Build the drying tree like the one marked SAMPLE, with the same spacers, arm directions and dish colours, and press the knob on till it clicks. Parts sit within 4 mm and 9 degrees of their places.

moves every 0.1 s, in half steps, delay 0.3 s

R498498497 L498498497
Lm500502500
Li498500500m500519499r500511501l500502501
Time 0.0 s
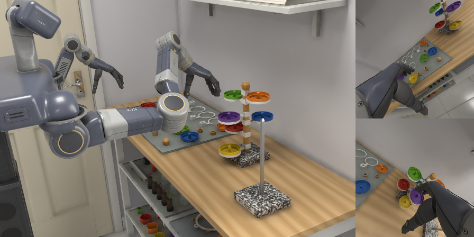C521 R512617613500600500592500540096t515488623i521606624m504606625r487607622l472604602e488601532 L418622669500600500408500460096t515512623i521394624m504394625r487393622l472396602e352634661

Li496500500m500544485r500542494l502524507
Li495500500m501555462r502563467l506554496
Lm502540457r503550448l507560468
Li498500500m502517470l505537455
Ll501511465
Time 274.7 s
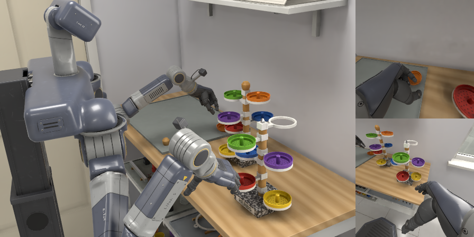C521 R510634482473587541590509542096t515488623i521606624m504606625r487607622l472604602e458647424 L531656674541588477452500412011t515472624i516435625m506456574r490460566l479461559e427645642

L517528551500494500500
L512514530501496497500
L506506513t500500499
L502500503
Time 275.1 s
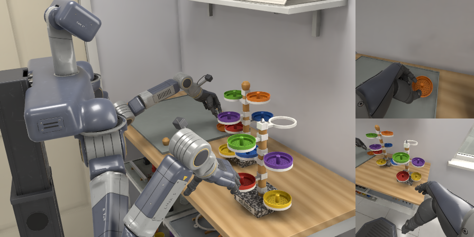C521 R511634482473587541590509542096t515488623i521606624m504606625r487607622l472604602e458647424 L535666689542588479457499410011t515472625i516434626m506457574r490460567l479461559e433641643

L500498500
hold
hold
hold
L499498498
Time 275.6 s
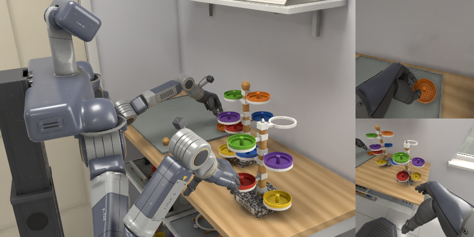C521 R510634482473587541590509542096t515488623i521606624m504606625r487607622l472604602e458647424 L536667691543588480457500410011t515472624i516434626m506457574r490460567l479461559e434641643

L501498497
hold
L499496498
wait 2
L507514493
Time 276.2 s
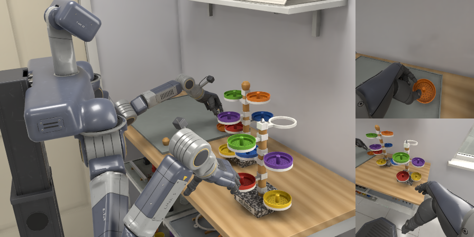C521 R510634482473587541590509542096t515488623i521606624m504606625r487607622l472604602e458647424 L537667691543588480457500410011t515472624i516434626m506457574r490460567l479461559e434641643

L517530489
L519538488
L516536492t500497500i500504500
L510534494t500496500i500505500
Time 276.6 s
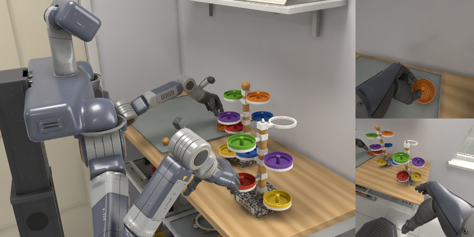C521 R510634482473587541590509542096t515488623i521606624m504606625r487607622l472604602e458647424 L538670690543588480457500410011t515472624i516434626m506457574r490460567l479461559e436642642

L507526496i500505500
L502514499t500497500i500506500
L499504498t500497500i500506500e500494504
Lt500497500i501506500
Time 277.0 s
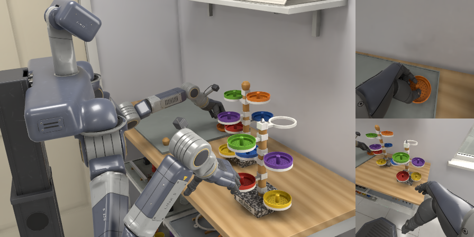C521 R510634482473587541590509542096t515488623i521606624m504606625r487607622l472604602e458647424 L542677689543588480457500410006t515468624i516439626m506456574r490460567l479461559e438643640

L497498499t500499500i500501499
L497500499501500502500t500496499i501507498m500500499r500500499
L497496499t501490497i502512496m500500497r500500497l500500498
L497472499t501486495i503515494
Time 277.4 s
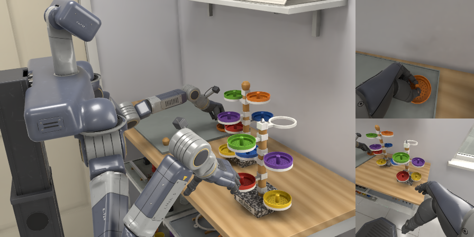C521 R510634482473587541590509542096t515488623i521606624m504606625r487607622l472604602e458647424 L542678689543588480457500409003t515467624i516443626m506456575r490460567l479461559e438643640

L497444495m500500497r500500497l501500497
L487428475501502497500t501486495i502515494m500500497r500500497
L475424452500504496500t502486496m500500497r500500497l501500498
L465430432499506494500t503486496m500500497r500500497l500500498
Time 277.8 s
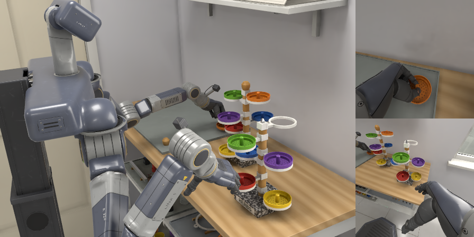C521 R511634482473587541590509542096t515488623i521606624m504606625r487607622l472604602e458647424 L542673688542588480457500409000t515466624i517444625m506456571r490460564l479461557e438641641

L460438421497508492500e459524495
L459444415497508492500m500500497r500500497l500500498e460524492
L461444414499508491500e467522492
L461444414499508491500m500500497r500499498l500499498
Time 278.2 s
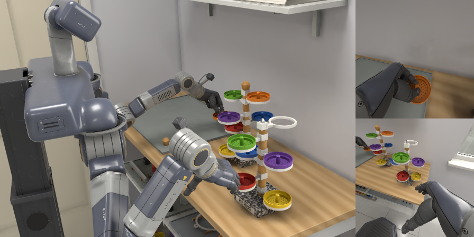C521 R510634482473587541590509542096t515488623i521606624m504606625r487607622l472604602e458647424 L535658675546586479454502411001t515466624i516445625m506456568r490460560l479460554e430645641

L461444414497510492500
L459444415499510494500i503514495m500499497r499499499
L459444415499508494500
L459444415497508492500i502514495r499499499l500499499e493500500
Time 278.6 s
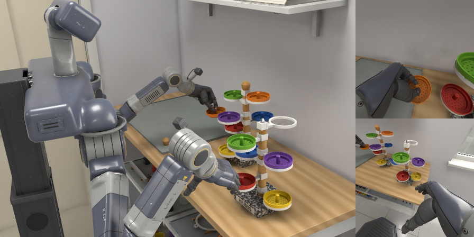C521 R510634482473587541590509542096t515488623i521606624m504606625r487607622l472604602e458647424 L527645657550583476450505414001t515466624i516445625m506456565r491459558l479460552e424650639

L459444415496510493500e495496503
L459444415497510492500e503492505
L463444414497510492500r500499499e512488509
L473444411497510495500e528478515
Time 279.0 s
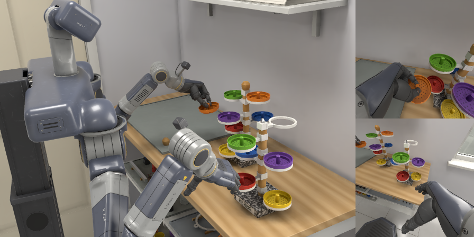C521 R510634482473587541590509542096t515488623i521606624m504606625r487607622l472604602e458647424 L518633638553580472445507417001t515466624i516444626m506455563r490458557l478459551e422651638

L482446407498510497500e547466518
L499452404499512498500e564456519
L518456404500512500500e581446516
L537462409499510503500e594442503
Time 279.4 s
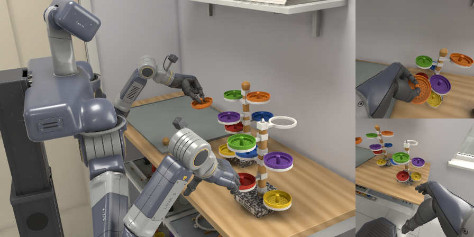C521 R510634482473587541590509542096t515488623i521606624m504606625r487607622l472604602e458647424 L512621619555577468440509420001t515466624i516444626m506455563r490458556l478458551e427646641

L552470413500510504500e597442489
L565478419501510506500e592446478
L573484424501510506500e586450468
L574486426501510506500e579456460
